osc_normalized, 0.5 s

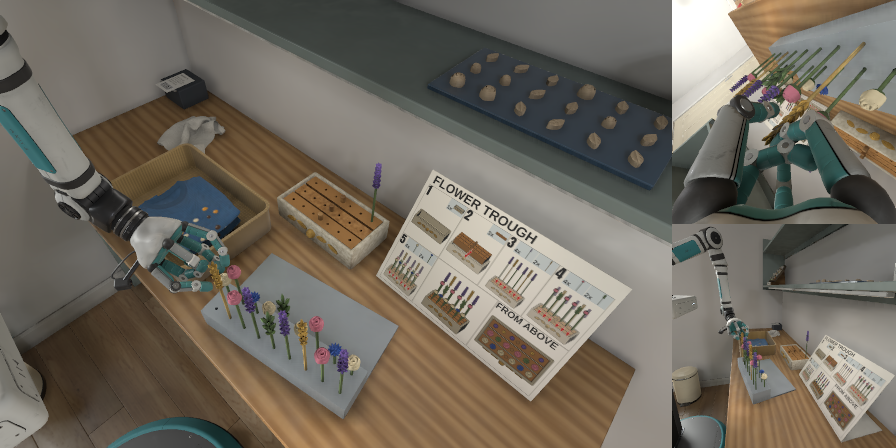R 424 39 226, 37 -78 -50, 91 43 0, 40, tips 0 -22 146, -10 3 116, 18 25 146, -18 24 147, 20 7 91. Base. Camera 294 -403 847, 47 46 -76, 72 -70 2

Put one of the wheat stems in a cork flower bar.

[0.000, 0.000, 0.000, 0.000, 0.000, 0.000, 0.67, 0.000, 0.056, -0.004, 0.000, 0.000, 0.000, -0.016, -0.027, -0.006, 0.027, -0.034, -0.007, 0.000, 0.000, 0.000, 0.000, 0.000, 0.000]
